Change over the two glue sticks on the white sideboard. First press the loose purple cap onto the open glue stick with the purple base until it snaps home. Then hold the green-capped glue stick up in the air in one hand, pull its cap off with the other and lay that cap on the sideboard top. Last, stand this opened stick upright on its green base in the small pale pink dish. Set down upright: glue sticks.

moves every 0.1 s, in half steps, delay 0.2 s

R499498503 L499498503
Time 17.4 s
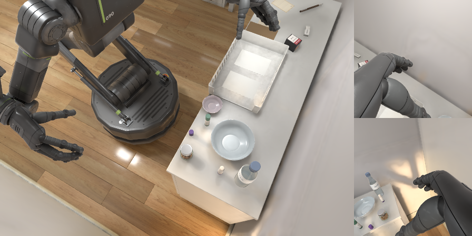C565 R429643308575562521535490407096t515488623i521606624m504606625r487607622l472604602e356685348 L552642385521560423404496471096t515512623i521394624m504394625r487393622l472396602e552636480

hold
Li501500500r500511501l500502501
Li502500500m501500500r500542494l502524507
Li502500500m502500500r502563467l506554496
Lr503551448l507561468
Ll505539455
Ll501511465
Ll500499484
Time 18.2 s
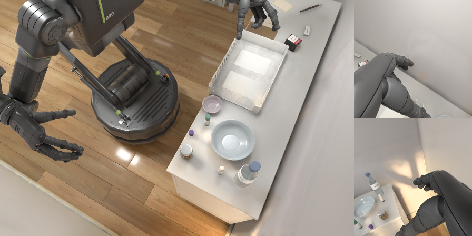C565 R429643308575562521535490407096t515488623i521606624m504606625r487607622l472604602e356685348 L552642385521560423404496471096t515512623i523394624m506394625r489457591l477450598e552636480

Lr500499495l500499494
Ll501500497
Ri501500500r500489501l500498501
Ri502500500m501500500r500458494l502476507
Ri502500500m502500500r502437467l506446496
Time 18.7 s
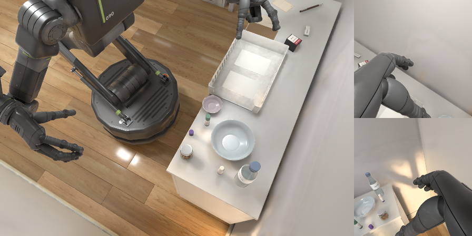C565 R429643308575562521535490407096t515488623i521606624m504606625r487606622l472604602e356685348 L552642385521560423404496471096t515512623i523394624m506394625r490460567l479461560e552636480

Rm502500500r503449447l507439468
Rr502477457l505461455
Rl501489465
Rr500500496l500500486
Ri501498501r500501495l500501494
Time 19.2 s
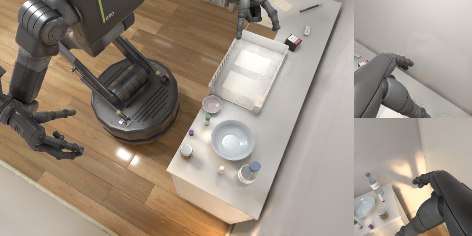C565 R429643308575562521535490407096t515488623i523606624m506606625r490540572l479537570e356685348 L552642385521560423404496471096t515512623i523394624m506394625r490460566l479461560e552636480

R509504499t500506501i500491501m500494500l501501496
R522514497t500511501i500486501m500488500
R540526495t500511501i500488500m500488500r500500499
R555536492t500512500i500490500m500488500
R568546490t500513500i500489500m500488500
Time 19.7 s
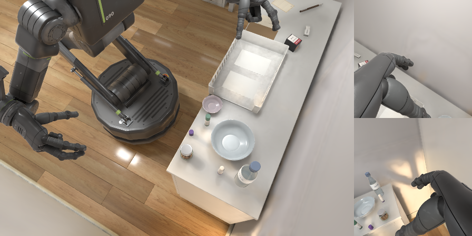C565 R432645308575562521535490407085t515496624i523594626m506598625r490541566l479539560e356686348 L552642385521560423404496471096t515512623i523394624m506394625r490460566l479461560e552636480

R575554490t500513500i500489500m500488500
R579556492500504500500t500513500i500489500m500488500
R581556495501512504500t500511500i500490500m500488500
R583558501503518508500t500509500i500495500m500495500e542520491
R583558508502524511500t500502500i500496500m500495500e555524489
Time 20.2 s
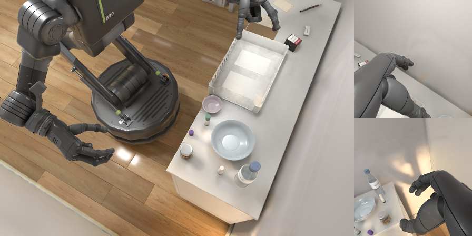C565 R450658305575562521534490406049t515515624i523577626m506579625r490540566l479539560e361689348 L552642385521560423404496471096t515512623i523394624m506394625r490460566l479461560e552636480

R583558518502528511500t500502500e568530493
R581554527503530512500t500502499i500497499m500497499r500500499e580534496
R578554536505532514500t501509499i500495499m500495499r500500497l500500498
R575552543503534515500t500501500i500499500m500499500r500499500l500499500
R572552552503534515500i500502501m500501501r500500501l500500501
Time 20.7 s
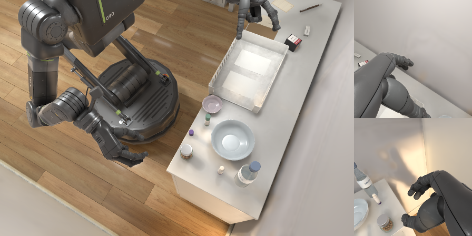C565 R468672307573568509516495401036t515521624i523571625m506572625r490540566l479539560e374695347 L552642385521560423404496471096t515512623i523394624m506394625r490460566l479461560e552636480

R570548559505534514500l500500501 L498498501
R567548566505532514500i500502500
R564548568505530514500e599518549
R561548567505528514500e584510549
R561552565503526512500e577506552
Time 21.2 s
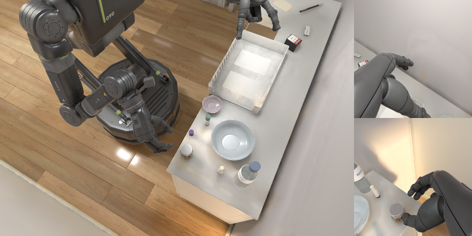C565 R488687321563577490485500401035t515522624i523572626m506572626r490540566l478539560e405704357 L552642385521560423404496471096t515512623i523394624m506394625r490460566l479461560e552636480

R554554558501520509500e557504551
R543556546502514506500e537504543
R529552528501510504500e516504530
R513546513501504502500
R504532502
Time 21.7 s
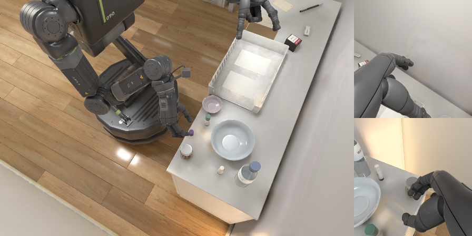C565 R500699334554582482468500405035t515522624i523572625m506572626r490540566l478539560e417705367 L552642385521560423404496471096t515512623i523394624m506394625r490460566l479461560e552636480

hold
hold
hold
hold
hold
R496496501
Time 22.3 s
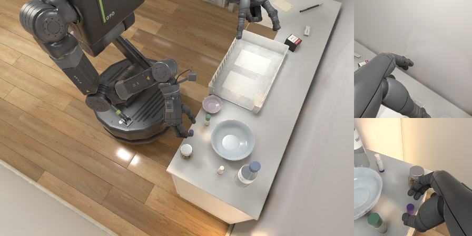C565 R503706336553583481467500406035t515522624i523572625m506572626r490540566l478539560e417706369 L552642385521560423404496471096t515512623i523394624m506394625r490460566l479461560e552636480

hold
hold
R497498499
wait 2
R499510498
R499522496
R499532496
R499530496t500503500i500497500m500497500
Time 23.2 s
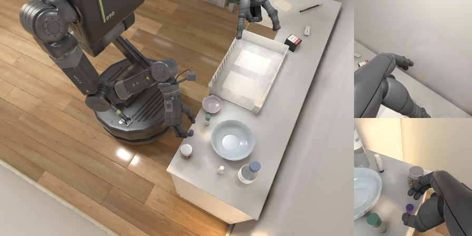C565 R502706336553583481467500406035t515522624i523572625m506572626r490540566l478539560e416706370 L552642385521560423404496471096t515512623i523394624m506394625r490460566l479461560e552636480

R498526497t500505500i500495500m500494500
R498518497i500495500
Rt500504500i500495500m500494500
Rt500504500i500495500m500494500
Ri500495500m500494500
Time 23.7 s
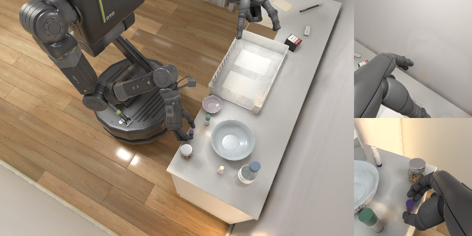C565 R503714335553583481467500406027t515526624i523568625m506567626r490540566l478539560e413707370 L552642385521560423404496471096t515512623i523394624m506394625r490460566l479461560e552636480

Rt500504500i500495500m500494500
Rt500504500i500495500m500494500
Rt500504500i500495500m500494500
Rt500499500i500494500m500499499
Rt500504499i500498499m500497498
